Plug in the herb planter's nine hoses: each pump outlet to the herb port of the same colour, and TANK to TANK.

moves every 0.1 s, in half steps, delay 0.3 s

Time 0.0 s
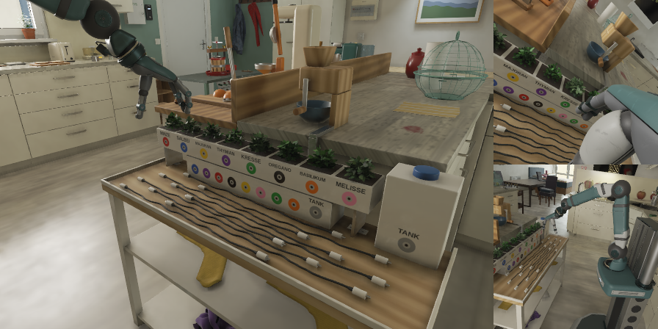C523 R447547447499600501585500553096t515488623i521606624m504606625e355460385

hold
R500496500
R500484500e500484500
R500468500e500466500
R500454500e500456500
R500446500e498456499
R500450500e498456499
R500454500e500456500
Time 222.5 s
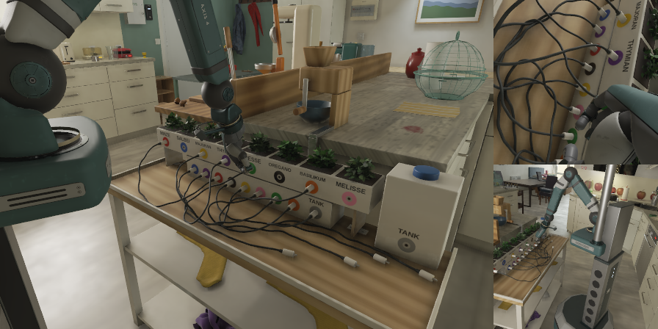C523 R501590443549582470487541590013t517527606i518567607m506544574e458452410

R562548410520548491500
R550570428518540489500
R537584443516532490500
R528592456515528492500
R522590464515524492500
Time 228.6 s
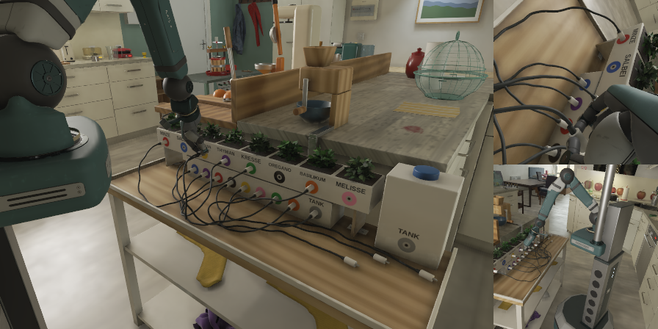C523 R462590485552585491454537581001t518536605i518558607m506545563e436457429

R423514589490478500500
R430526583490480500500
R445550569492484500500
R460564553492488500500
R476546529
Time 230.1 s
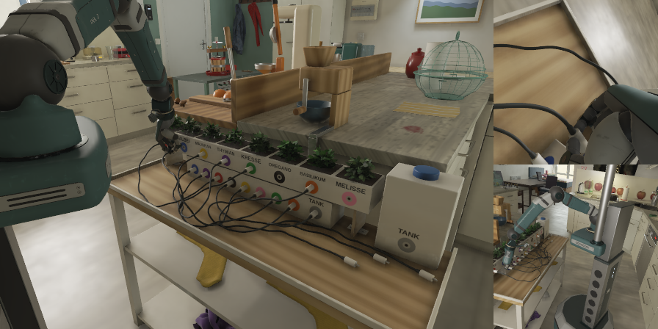C523 R436602520554584489432551553002t518535605i518558607m506546561e424484449

Rt501514493i503485489m500500501
R500500500500500500500t501510496i502488492
hold
hold
R500500500506502500500t501510495
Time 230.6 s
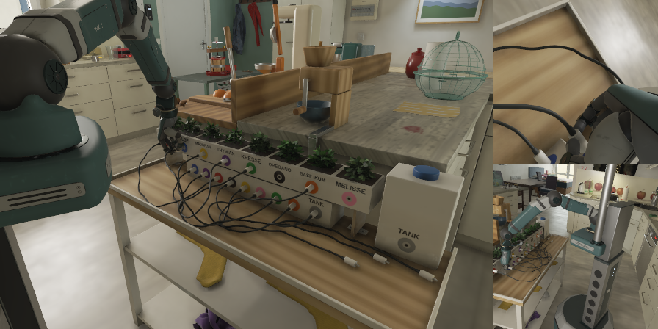C523 R437602520554582481431555547002t518535605i519558607m506545562e424487450

R500498500515504500500
R500498500520506499500
R500498500521508501500
R503498503515506500500
R508498508
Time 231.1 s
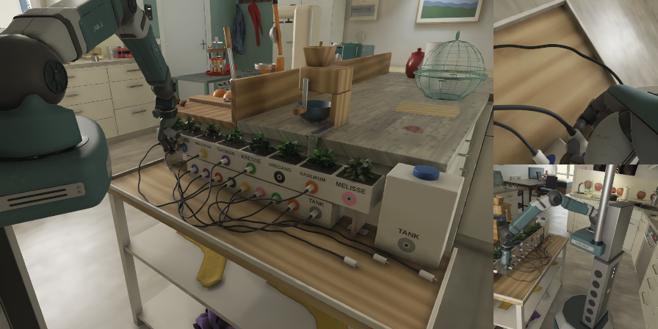C523 R437602521553583485432553550002t517534605i519558607m506546562e424486450

R512500514502500500500
R512500516
R509498512m500499500
R506498509t501514493i503485489
Rt501517491i503482487
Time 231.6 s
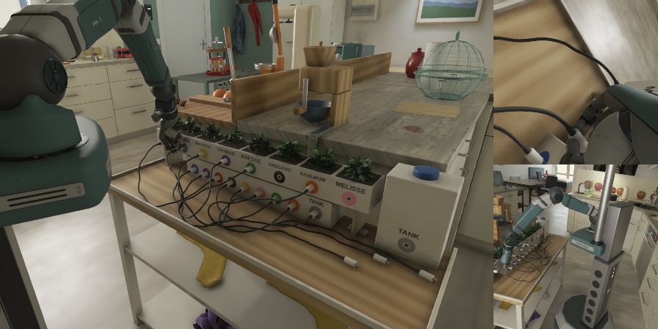C523 R439602523553584491434548558002t518534605i519558607m506546562e425483449

Rt502520489i504480485
Rt502523486i505478482
R506498507498498500500t503525485i506476480
R509496510489492499500i506476479
R512496514483486498500
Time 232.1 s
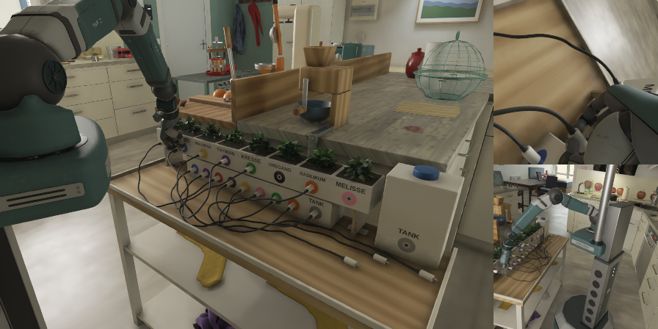C523 R439602523554584492434548558001t519535605i519558607m506545562e425484449

R515494519483484498500
R517494520487488499500t502524483i506476481
R517494518492494500500
R517494518
R515494519500500500500
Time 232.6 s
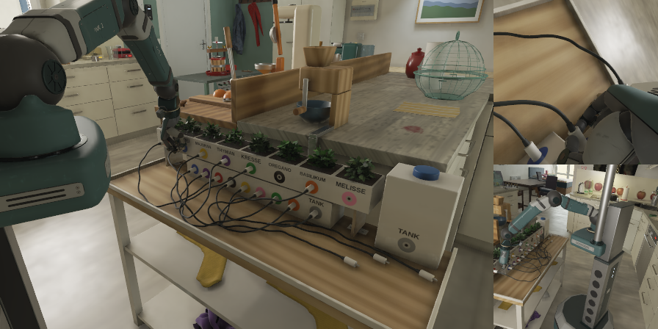C523 R440602524555582488430554547000t521536604i518558607m506545562e426489451

hold
hold
R506498507t499516492i504482489
R500500500t499504498i501495498
R500502500t500498500i500501500
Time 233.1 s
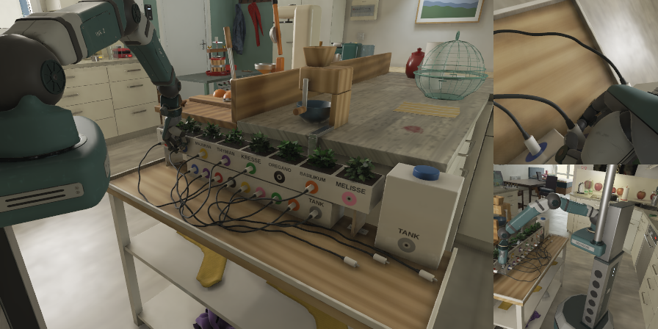C523 R441602525556582487428556541000t524537603i518559607m506545562e426492452

R498498500t500496500i500502500
R484482494500498500500t500494501i500505500m500500501
R467462484500494500500t496492502i499506500m500499505
R467448452504496499500t495494502i499506500m500498508
R487446425506504500500t495497502i499502501m500498508
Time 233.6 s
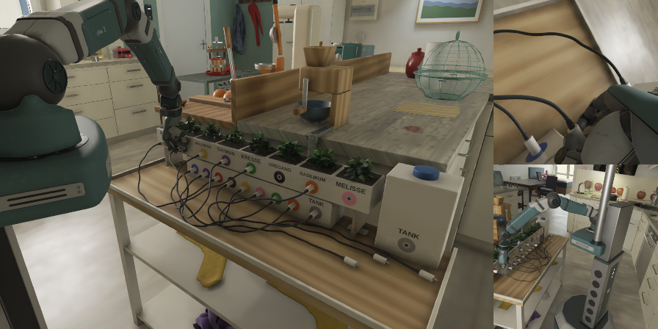C523 R441602525556582487428556542003t524535603i518561607m506545562e426490451

R529462410510514500500m500500506
R568480409511524501500i500499500m500501504
R589492412511530501500t499500500
R596496416510530500500
R599498419510532500500m500500501
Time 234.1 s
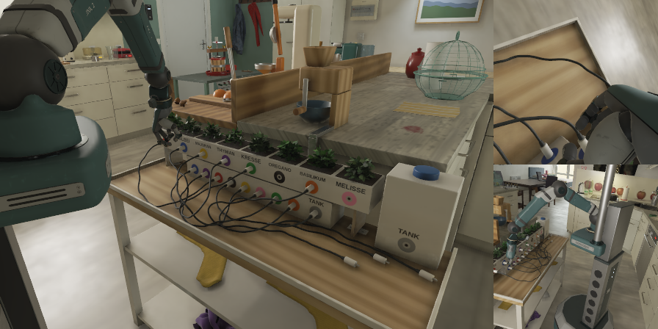C523 R440590509556582490430553548012t518528606i517567608m506543572e426467440

R600500421510534500500
R602500421512534499500
R601500419512534497500
R603500418512536497500
R603500418510536498500
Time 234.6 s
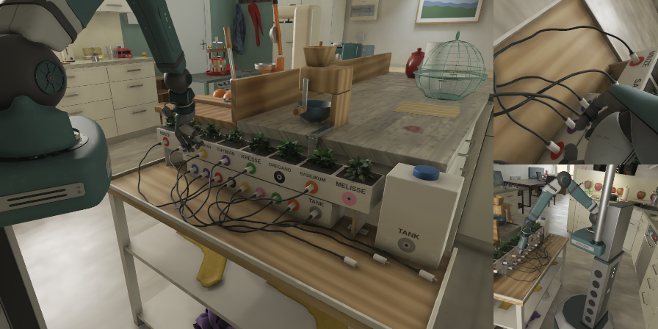C523 R461590489552584484446547569012t518528606i517567608m506543574e436459431

R603500418510536498500
R603500418511536495500
R603500418511536495500
R603498417511536495500
R603498417511536493500
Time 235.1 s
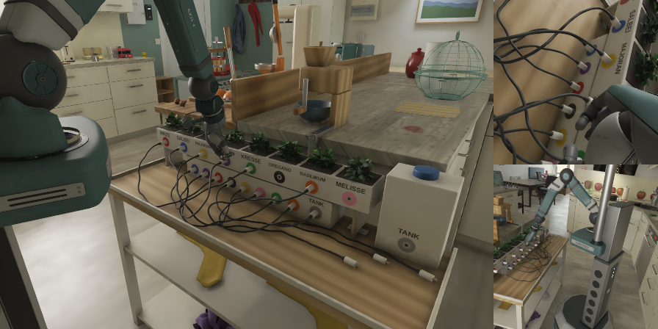C523 R487590468548585476473540587012t518528606i517567608m506543574e450455421

R603500417511536493500
R603500417511536493500
R603500417511536493500
R603500417508534492500
R603500417508532492500
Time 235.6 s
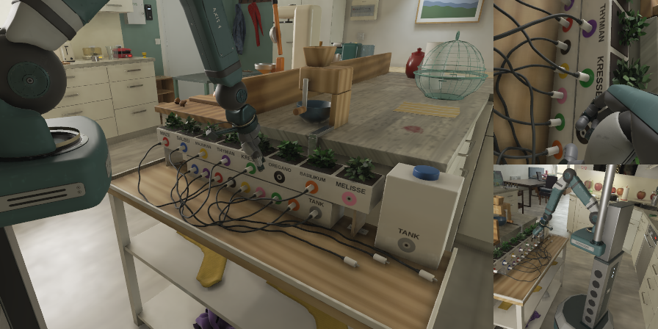C523 R512590447543585470505531595012t518528606i517567608m506543574e462455410

R601500417508532492500
R601502417510530489500
R600510421510528489500
R595522427508526490500
R588540439508524490500
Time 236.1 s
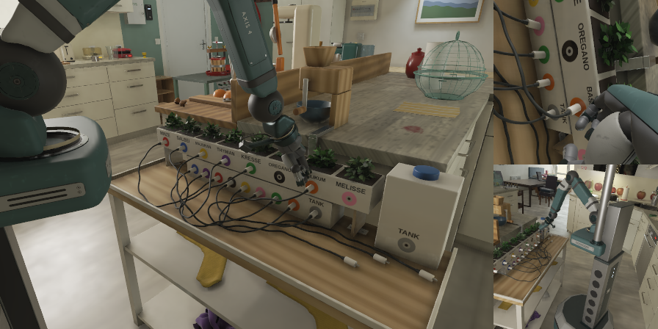C523 R537590426538586464536522591012t518528606i517567608m506543574e474459399

R578558450508520490500
R564574466508514490500
R553586481508510490500
R545592489506508490500
R540586494506506490500
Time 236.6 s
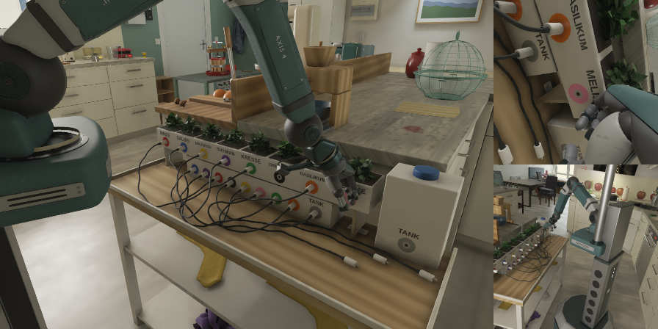C523 R560598408536585463558511581012t518528606i517567608m506543574e486471391

R531556499
Ri500504501
R501502498500500500500
Ri500501500
Ri499507498
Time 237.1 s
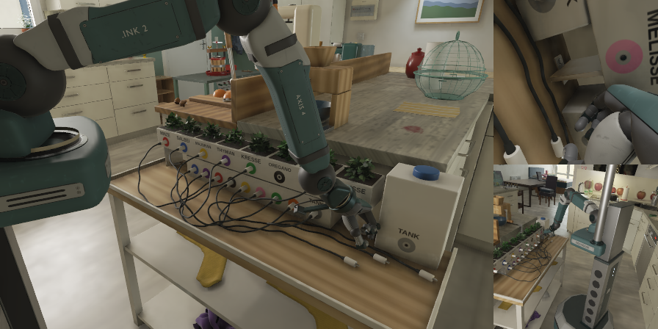C523 R571618405540584464564502577012t518528606i517566607m506543574e496492390

Ri499511505
Ri504495505
Ri505488504
Ri506487504
Ri501487502
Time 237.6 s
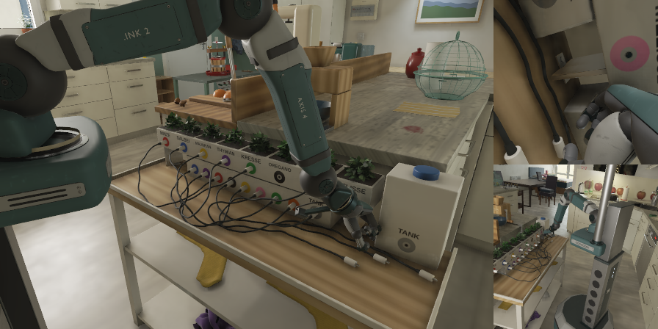C523 R571618405540584464564502577014t518528606i517571608m506543574e497492390

Ri499495503
Ri498500504
Ri499504505
Ri499505505
Ri500505505
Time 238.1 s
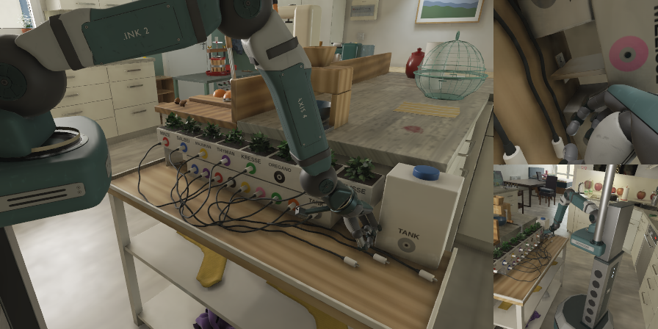C523 R571618405540584464564502577007t517528606i522556616m506543574e497492390

Ri500506504
Ri500506504
hold
R502510500
R502522500
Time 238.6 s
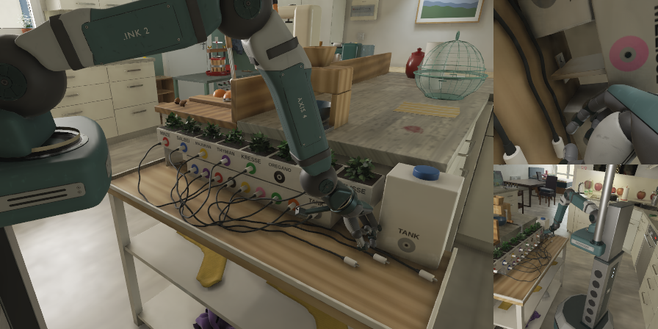C523 R571618405540584464564502577011t517528606i521565624m506543574e497492390

R502526500
R500520498
R489510490500502500500
R481502480500504500500
R476502471500504500500i501498499
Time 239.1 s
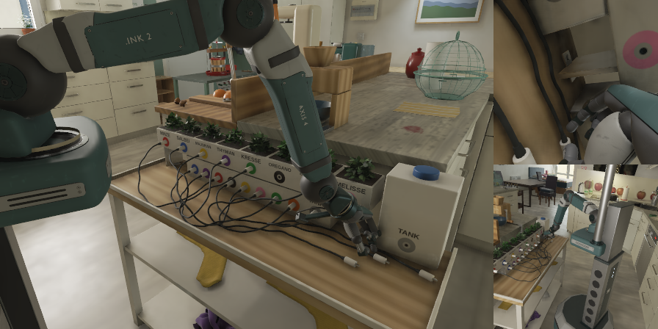C523 R572622405540584464564502577013t517528606i521568626m506543574e497495390

R479500472500504500500i501497499
R488486484i501497499
R500472498
R504476501i500501500
R502490500
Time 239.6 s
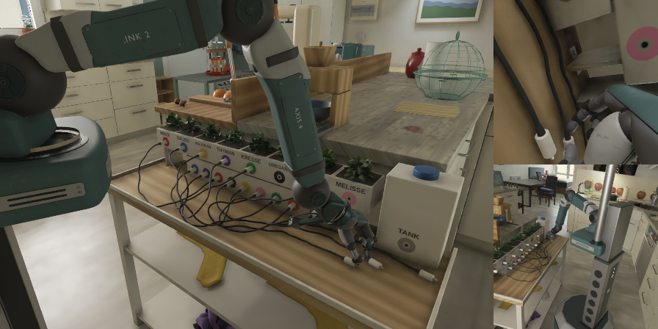C523 R567622400539584463566502575012t517528606i522566625m506543574e497493388

Ri499502501
hold
R502498500500500502500i497511498
R518490491499504511500i495511482
R533480483498506517500i495509482
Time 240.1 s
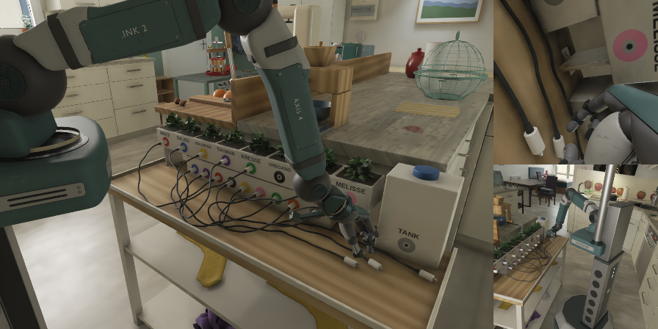C523 R567619400539584463566502575013t518528606i521568625m506543574e497491388

R527482485498504515500i498502486
Ri500494496
Ri501495499
Ri500495500
Ri500495500
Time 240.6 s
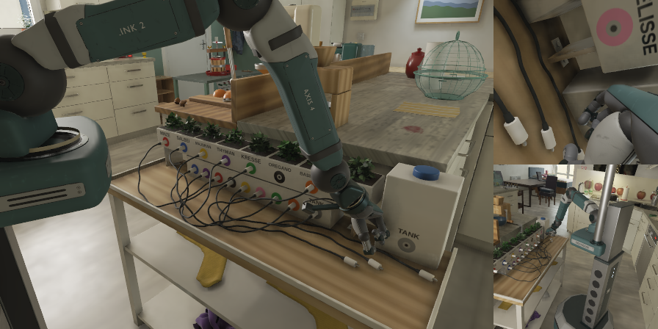C523 R572616397530587461568509573017t517527606i516576607m506543574e496489386

hold
Rt500501499i501496499
Rt500499500i500498500
R498516500504504499500t500503499i501495499m500500499
R496536501507508496500t500499501i500500501m500500499
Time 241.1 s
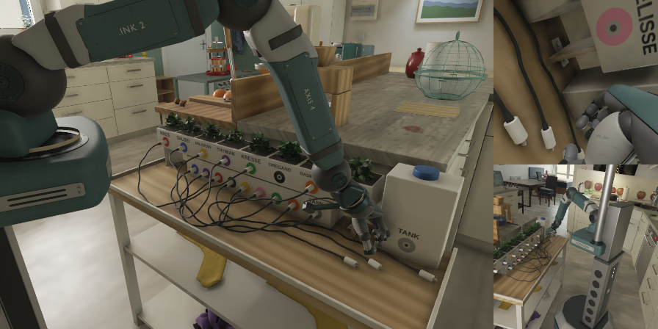C523 R572616397530587461568509573013t517528606i517568607m506543574e496489386

R498544500507506496500m500500501
R500536500504504499500m500500501
R500528500502502500500
R498526500
R498518500
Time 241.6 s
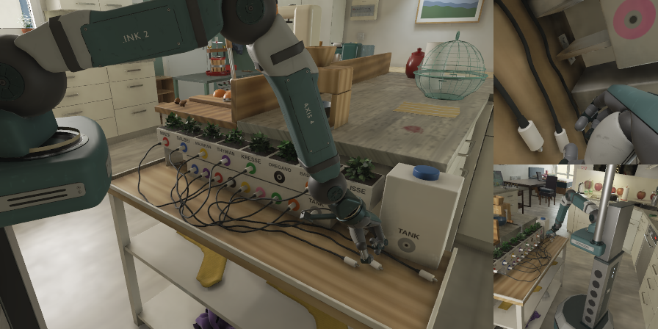C523 R572624397529588463571505570012t517528606i518566608m506543574e498495386

hold
hold
Rt500502500i500498500
Rt500505500i500495500
hold
Ri500495500
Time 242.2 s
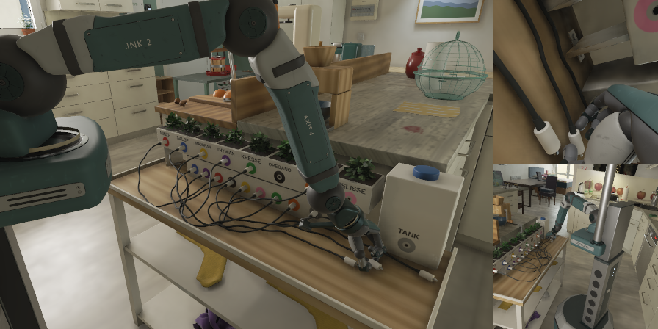C523 R571627397530588464571505570012t517527606i518566608m506543574e499499386

Rt500502500i500495500
Ri501495500
Rt500499499i500498499
Rt502511493i503488492m500500498
Rt503523486i505480485m500500497
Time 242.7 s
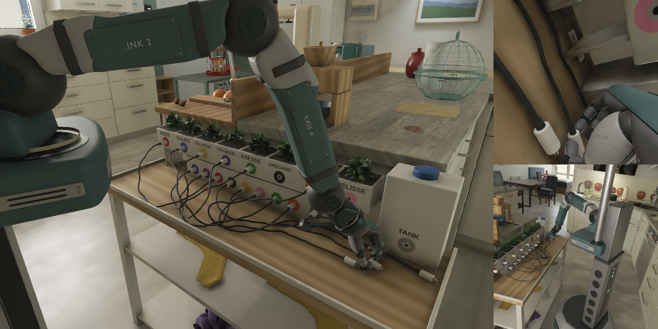C523 R571627397530588464571505570004t517532607i518560608m506543574e499499386

Rt504528481i505476481m500500497
Rt503523485i503479485m500500497
Rt503520489i504480488m500500497
Rt502516492i503483491m500500497
R498482500t502512494i502486493m500500497
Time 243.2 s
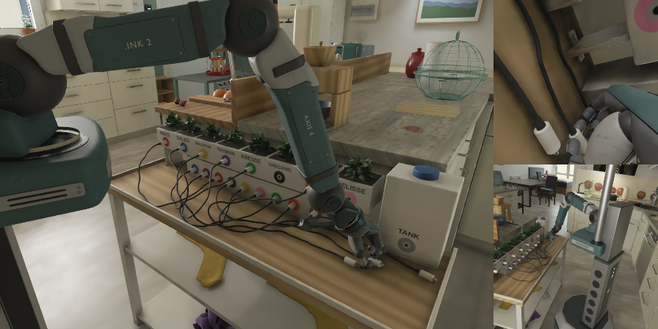C523 R571627397530588464571505570001t518535604i519558606m506543571e499499386

R497456503498498500500m500500497
R476432512489486505500
R446420524480472509500m500500497
R426414533472460511500i501486491m500500497
R417414537470454514500t503516491i502483489
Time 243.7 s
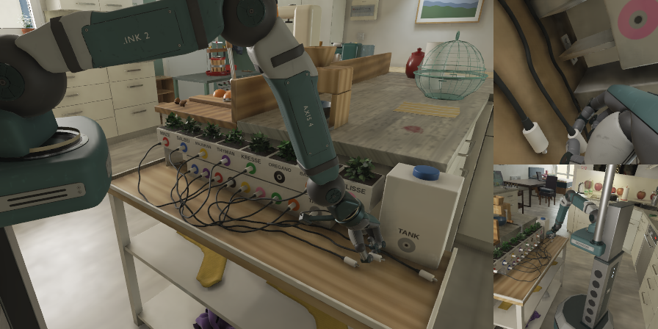C523 R570621398530588463570506571001t517535606i520558608m506544567e498495386

R414422542470450514500t503519488i503481486m500501498
R411434547470448514500t503522486i505479484
R413452555472446513500t504524484i506476482
R415470563474444513500t504527481i506474479m500501500
R416484568476442510500
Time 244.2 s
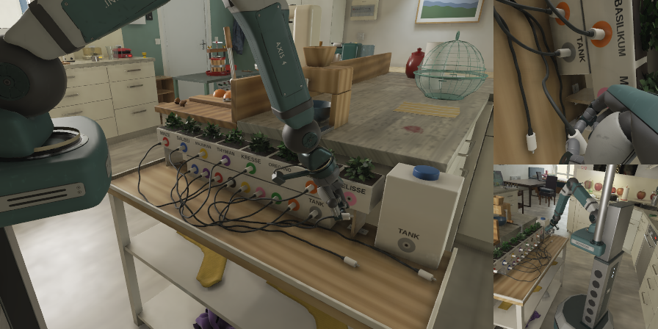C523 R551600407538581455537531588001t518535605i518558608m506544563e486470391

R417492570476442510500
R421498571478442510500i506474479
R424502575480442509500
R436510580482444509500
R448518587481444507500
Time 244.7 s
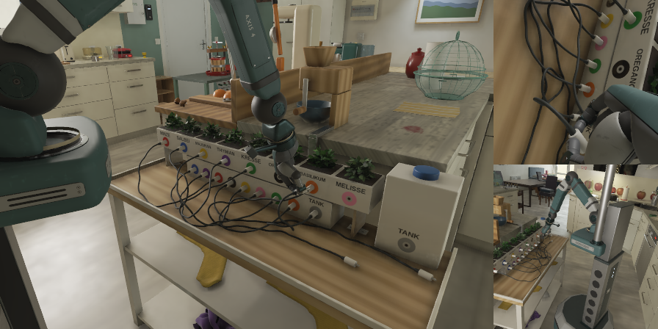C523 R530593424553575461487553584001t518535605i519558608m506545563e474460400

R465530591483448506500
R482538591485456506500
R492532566491470504500
hold
hold
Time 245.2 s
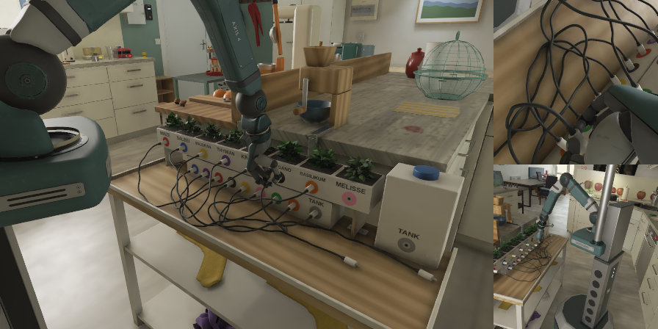C523 R517598446564574478448563558001t518535605i519558608m506545563e468463413

R498500500t504524483i506475480
Rt503521487i505478484m500501498
Rt503517490i504481487
Rt502514493i503484490m500501498
Rt502511494i503486491m500500499
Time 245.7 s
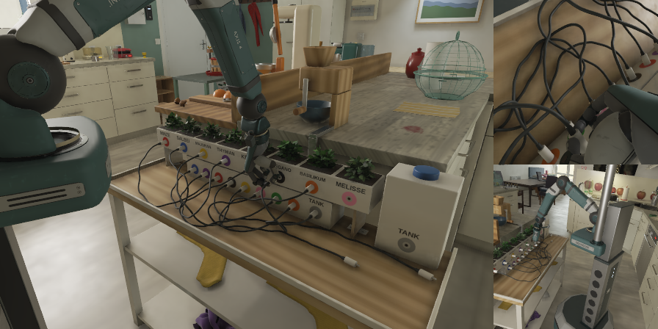C523 R517601452565574481442564551001t518535605i519558608m506545563e468468419

Rm500499501
R500500500499500502500
R506500507492496508500
R512502514485492514500
R515502517488494511500
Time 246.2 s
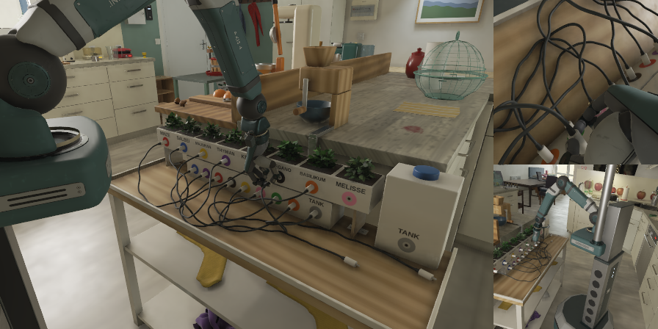C523 R517601452564574481442564551002t518534606i518558608m506546561e468468419

R514502515t502515492i503484489m500500501
R514498515t502518490i504482487
R512498514t502515492i503485489
R510498514t501514493i502485490
R509500510t502517492i503483489
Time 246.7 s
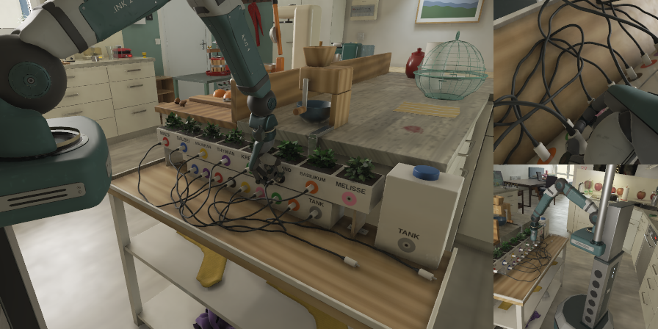C523 R519602455560577478435563543002t518534606i519557608m506545562e470472421

Rt502520489i504481486
Rt502522487i504479484
Rt503526483i506476480
R508496508498498500500t502527482i506475479
R509492510497498503500
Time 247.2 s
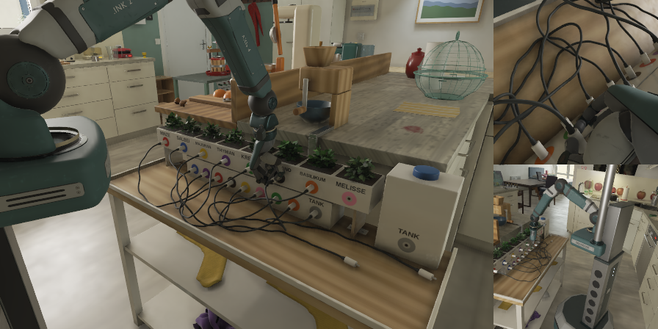C523 R520602456560577478435563543002t520535605i519557607m506545563e470473421

Rt502526483
R508496508500500500500
hold
hold
R513496511500490500500
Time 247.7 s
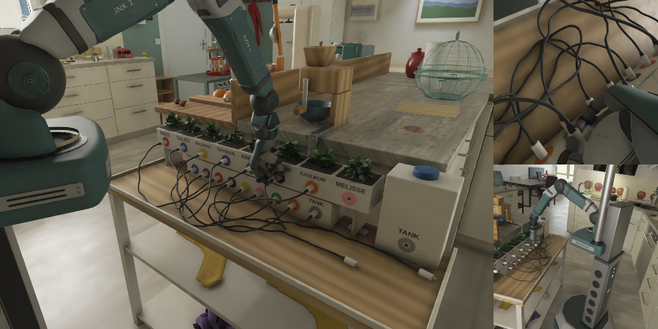C523 R520601456559578477433562541001t520535605i519558607m506545563e470474422

R516496515498482500500
R519496518498482500500
R518496516498488500500
R521494519
R524494521501498498500
hold
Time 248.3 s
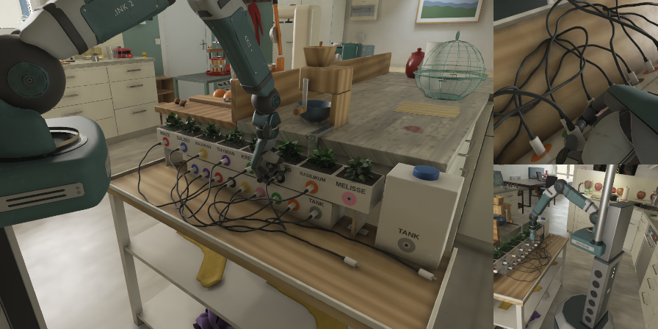C523 R521601457560578482429562532000t523536604i519558607m506545563e471475422

R519496520501500498500
hold
R519496518
R517496516t497518489i504478485
R508498508t498507497i501491496
